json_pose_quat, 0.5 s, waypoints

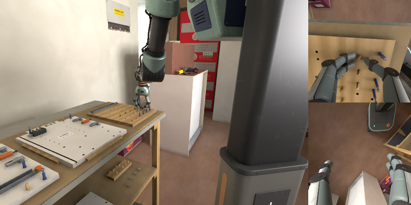R 351 -380 279, 0 0 -100, 0 100 0, 126, tips 0 -75 146, 12 74 147, -12 74 147. L 573 273 50, 11 3 -99, -60 -80 -9, 19, tips 0 19 146, 12 -17 147, -12 -17 147. Base. Camera -464 361 393, 95 -15 -29, -16 -99 0
{"right": {"position": [0.351, -0.380, 0.279], "rotation": [0.001, 0.000, -1.000, -0.001], "gripper": 0.126, "thumb": [0.000, -0.075, 0.146], "index": [0.012, 0.074, 0.147], "middle": [-0.012, 0.074, 0.147]}, "left": {"position": [0.573, 0.273, 0.050], "rotation": [0.030, -0.946, 0.318, -0.048], "gripper": 0.019, "thumb": [0.000, 0.019, 0.146], "index": [0.012, -0.017, 0.147], "middle": [-0.012, -0.017, 0.147]}, "base": [0.000, 0.000, 0.000]}

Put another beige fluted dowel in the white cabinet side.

{"right": {"position": [0.352, -0.380, 0.279]}, "left": {"gripper": 0.000, "thumb": [0.000, 0.008, 0.146], "index": [0.012, -0.007, 0.147], "middle": [-0.012, -0.009, 0.147]}}
